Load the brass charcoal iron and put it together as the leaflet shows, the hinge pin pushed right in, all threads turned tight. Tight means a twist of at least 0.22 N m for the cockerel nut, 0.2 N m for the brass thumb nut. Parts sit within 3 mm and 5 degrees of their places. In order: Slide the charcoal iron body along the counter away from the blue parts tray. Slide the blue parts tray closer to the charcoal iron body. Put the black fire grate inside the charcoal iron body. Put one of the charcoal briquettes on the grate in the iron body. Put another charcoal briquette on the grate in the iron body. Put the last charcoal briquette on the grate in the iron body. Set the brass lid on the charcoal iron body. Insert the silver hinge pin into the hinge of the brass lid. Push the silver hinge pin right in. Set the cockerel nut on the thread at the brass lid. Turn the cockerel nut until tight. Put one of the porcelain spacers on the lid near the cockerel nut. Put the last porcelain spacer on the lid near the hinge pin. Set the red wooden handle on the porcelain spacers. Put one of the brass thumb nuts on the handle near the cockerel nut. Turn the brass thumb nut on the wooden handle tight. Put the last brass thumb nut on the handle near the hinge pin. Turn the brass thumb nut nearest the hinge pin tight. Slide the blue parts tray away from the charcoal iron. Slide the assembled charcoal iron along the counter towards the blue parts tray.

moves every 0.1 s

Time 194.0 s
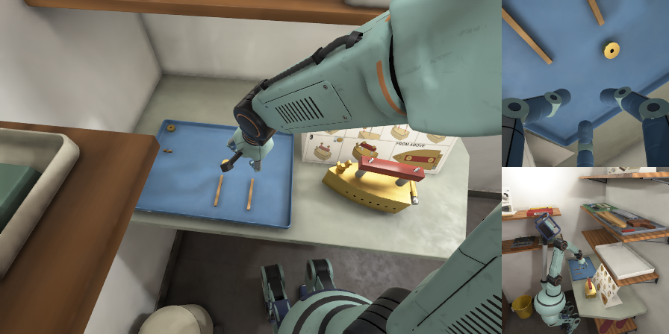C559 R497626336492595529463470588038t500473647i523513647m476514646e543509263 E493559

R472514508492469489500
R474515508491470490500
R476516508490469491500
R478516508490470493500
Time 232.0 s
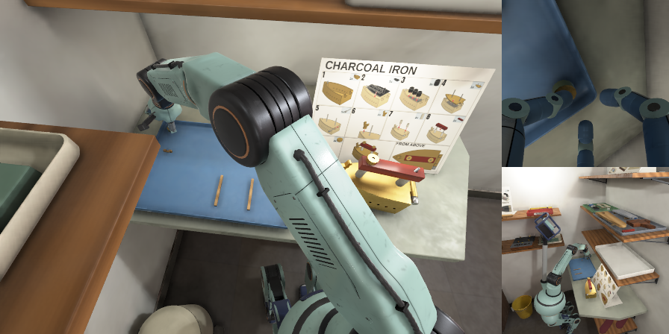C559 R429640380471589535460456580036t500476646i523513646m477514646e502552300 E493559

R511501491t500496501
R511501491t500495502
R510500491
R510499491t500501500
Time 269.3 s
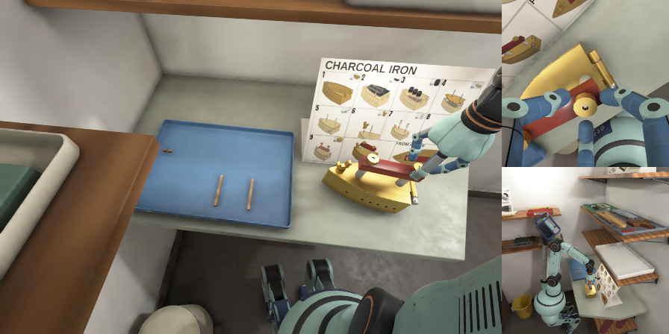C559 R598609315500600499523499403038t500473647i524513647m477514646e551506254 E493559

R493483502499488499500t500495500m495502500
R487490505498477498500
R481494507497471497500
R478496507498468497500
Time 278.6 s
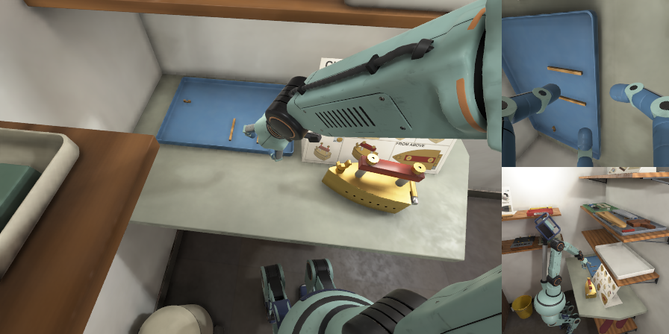C559 R513617342490588547432528433062t500461646i533519646m466519646e549506255 E493559

R552483482495517506500
R553484482493517505500
R553485483491516504500
R554486483488516502500
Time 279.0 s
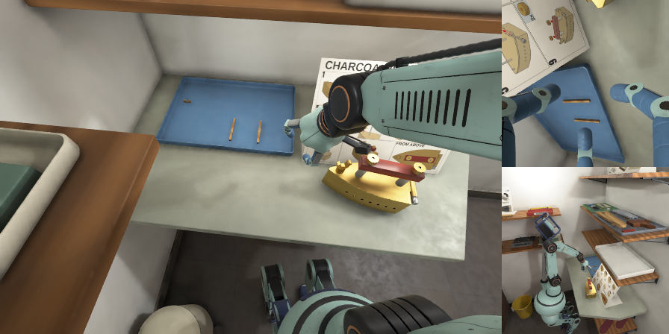C559 R537610333493592539415515450062t500461646i533519646m466519646e553504239 E493559

R554487485486515501500
R555487486483513501500
R555488487481512501500
R556492487482511500500
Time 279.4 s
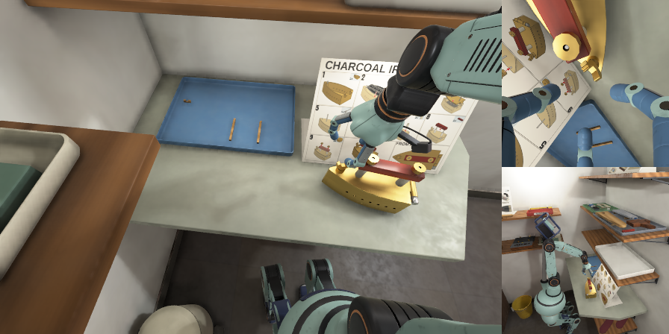C559 R561605326497599517406503466062t500461646i533519646m466519646e548504238 E493559

R556496488484508499500
R552501489487505498500
R544506491491503498500
R531509493495501498500
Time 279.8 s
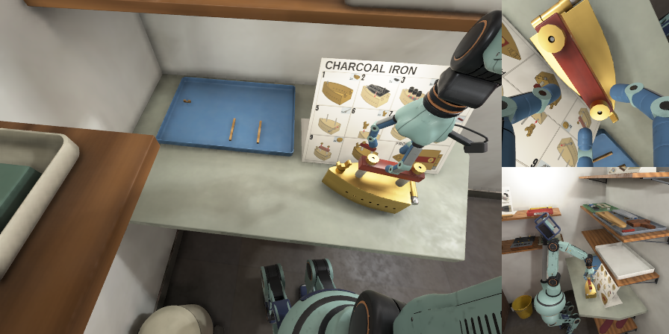C559 R580605321498600502404499473062t500461646i533519646m466519646e548505248 E493559

R519509495
R509506498
hold
R500500500
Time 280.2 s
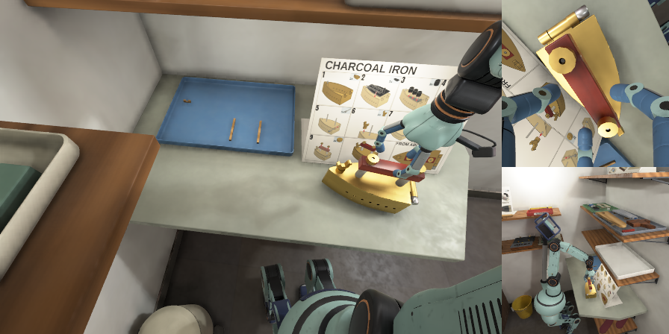C559 R585608320499600500404499473062t500461646i533519646m466519646e549506251 E493559

hold
R500501500
R500508501
R500516501
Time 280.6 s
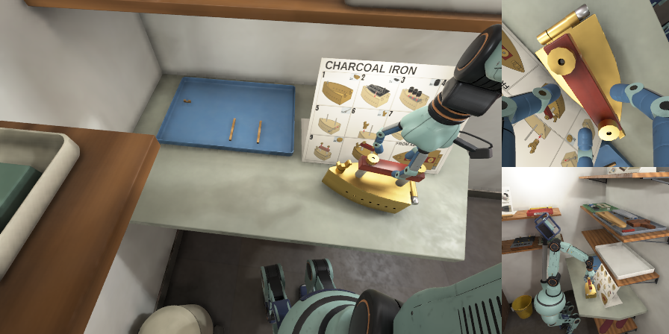C559 R585609320500600500404500473062t500461646i533519646m466519646e550506252 E493559

R500519500
R500519500
R500518500
R500516500
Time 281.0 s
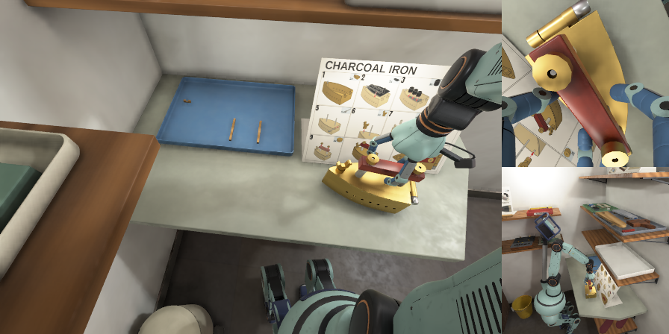C559 R585618320499600500404499473062t500461646i533519646m466519646e552507256 E493559

R500509500
hold
hold
Rt500506500i495497500m505497500
Rt500512500i490494500m510494500
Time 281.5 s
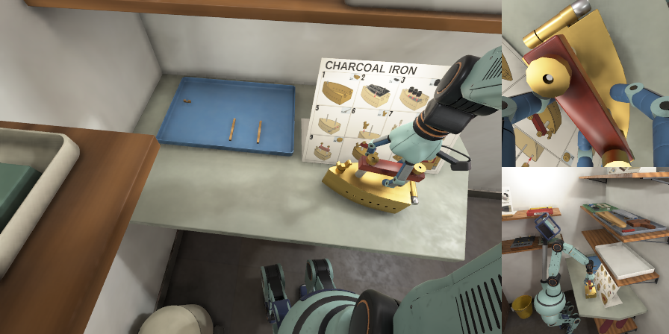C559 R585620320500600500404500473061t500462647i533519646m467519646e552507257 E493559

Rt500512500i490494500m510494500
Rt500502500i499499500m501500500
Rt500507498i491495497m510495497
Rt500516494i480489491m520489491
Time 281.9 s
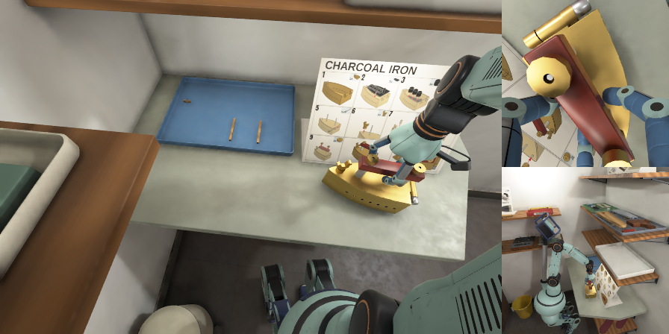C559 R585620320500600500404500473043t500471646i526515646m474515646e552507257 E493559

Rt500525489i470483483m530483483
Rt500523489i471483483m527486484
Rt500519491i473484485m520493490
Rt500511495i478487489m510501497
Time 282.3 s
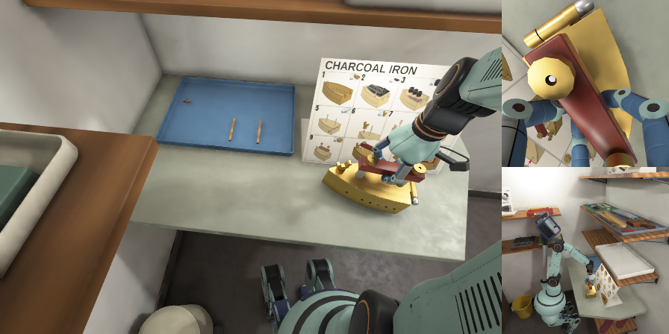C559 R585621320499600500404500473020t500482643i522513645m489498638e552507257 E493559

Rt500506498i483490493m504506502
Rt500503499i487492495m500508503
R499496498t500501500i491494496m498510504
R499496498t500498501i494496498m495511505
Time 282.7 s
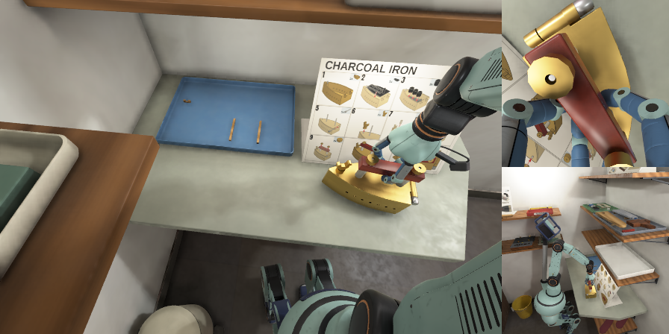C559 R585620320499600501404500472024t500480644i523513647m486501641e552507257 E493559

R499493498t500497501i496498498m495510504
R500490498t500497501i497498499m496508503
R500489499t500498500i497499498m498506501
R500490499m499504501
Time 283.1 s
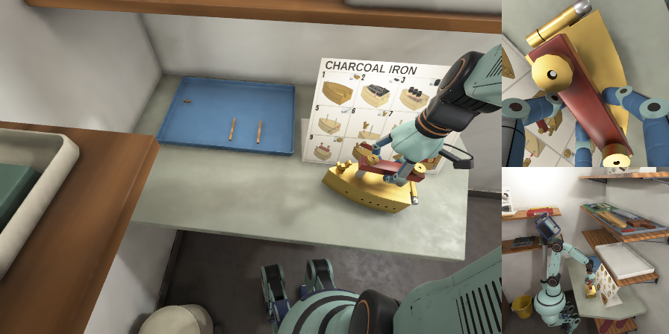C559 R585618320499600501404500473036t500474647i525514648m478509646e552507256 E493559

R500494500t500502499i495497498m502501499
Rt500506498i492496497m507498497
Rt500509497i488493495m511495495
Rt500510497i487493495m511494495
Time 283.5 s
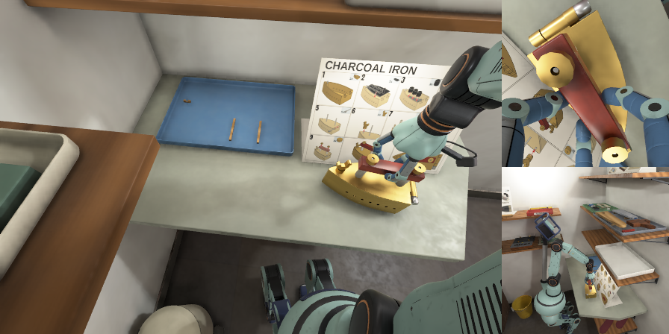C559 R585616320499600500404500473035t500475646i525515647m480509645e551506255 E493559

Rt500506497i490494496m507497497
Rt500501499i497498499m500502500
Rt500497500i501500500m496505502
Rt500495501i503502500m494506502
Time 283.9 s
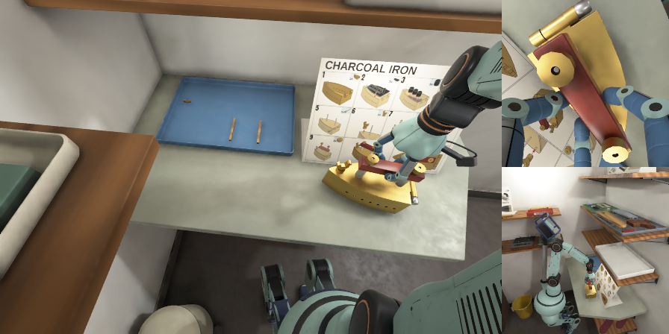C559 R585616320499600500404500473036t500474646i526515647m480508644e551506255 E493559

Rt500494501i504503500m493506502
Rt500492500i505503499m491508501
Rt500493500i502501499
Rt500496500m496505501
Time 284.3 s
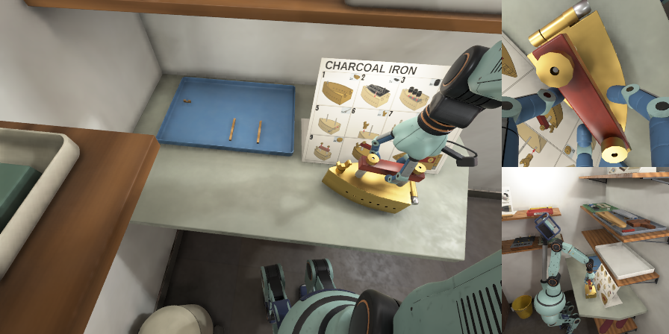C559 R585616320499600500404500473051t500467646i530518647m472515646e551506255 E493559

R500501500t500499500
R500507500t500501500
R500514501
R500517501
